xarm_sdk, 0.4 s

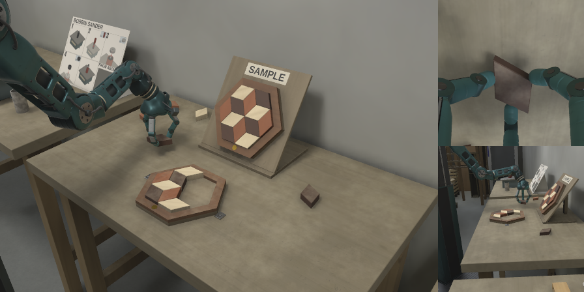R 424 372 55, 0 1 -100, -100 -4 0, 47, tips 0 -30 151, 29 17 152, -28 16 152. Base. Camera 307 -878 747, 21 83 -51, 96 -27 -4
arm.set_servo_cartesian([423.5, 372.0, 54.9, 179.9, 0.4, -87.7])
arm.set_gripper_position(268)
arm.move_thumb(0.0, -29.6, 151.5)
arm.move_index(28.9, 16.7, 152.1)
arm.move_middle(-27.5, 15.9, 151.6)
base.move(0.0, 0.0, 0.0)

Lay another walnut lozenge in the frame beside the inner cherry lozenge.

arm.set_servo_cartesian([429.3, 309.8, 72.5, 177.4, -0.3, -99.5])
arm.set_gripper_position(183)
arm.move_thumb(0.0, -23.4, 149.5)
arm.move_index(18.1, 10.6, 148.6)
arm.move_middle(-17.5, 10.4, 148.4)
base.move(-0.1, 0.0, 0.0)
